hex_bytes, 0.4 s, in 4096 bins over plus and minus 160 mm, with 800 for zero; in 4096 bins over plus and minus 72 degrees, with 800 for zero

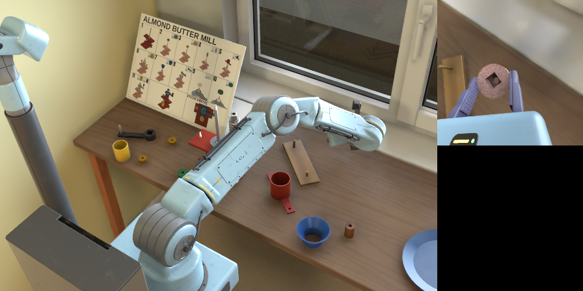R 318 1229 1317, -13 70 70, 98 -1 18, 52. Camera 1295, -5 68 73, 100 7 0

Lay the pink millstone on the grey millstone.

A4944B63E84E7FD7B3675
